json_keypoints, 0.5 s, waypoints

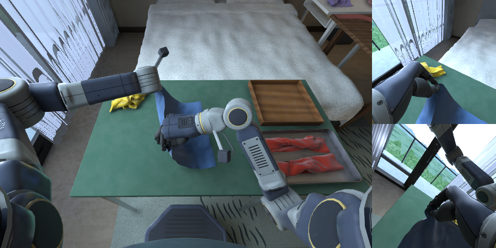R 302 64 992, 0 42 -91, 0 91 42, 0, tips 14 38 125, 25 48 125, 6 52 127, -10 43 56, -22 42 51. L 597 129 965, 43 -30 -85, -58 -82 0, 0, tips 17 -38 125, 17 -51 126, 6 -45 62, -10 -43 56, -22 -42 51. Base. Head 0 57. Camera 72 0 1451, 56 0 -83, 0 -100 0
{"right": {"points": [301.9, 13.7, 1101.3, 302.1, 54.9, 988.1, 302.1, 73.0, 996.5], "thumb": [14.2, 37.7, 125.3], "index": [25.3, 47.9, 124.9], "middle": [6.4, 52.3, 126.7], "ring": [-10.5, 42.8, 56.0], "little": [-21.9, 41.7, 51.0]}, "left": {"points": [545.1, 165.0, 1066.9, 591.0, 120.7, 964.8, 602.5, 137.0, 964.8], "thumb": [16.6, -38.3, 125.2], "index": [16.7, -51.2, 125.6], "middle": [6.4, -45.3, 62.5], "ring": [-9.7, -42.7, 56.0], "little": [-21.8, -41.6, 51.2]}, "base": [0.0, 0.0, 0.000], "head": [-0.001, 0.999]}

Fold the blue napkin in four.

{"right": {"points": [292.7, 59.6, 1071.9, 293.1, 97.0, 957.4, 293.2, 115.9, 965.4], "thumb": [18.6, 67.5, 111.6], "index": [19.2, 35.2, 118.7], "middle": [4.8, 37.0, 117.7], "ring": [-10.6, 42.5, 56.0], "little": [-21.2, 41.0, 51.2]}, "left": {"points": [538.2, 205.6, 1038.5, 582.0, 162.7, 934.8, 593.5, 179.0, 934.8], "thumb": [17.7, -64.4, 114.2], "index": [21.4, -26.7, 113.9], "middle": [6.4, -44.6, 62.7], "ring": [-9.8, -42.9, 55.8], "little": [-21.5, -41.6, 51.2]}}
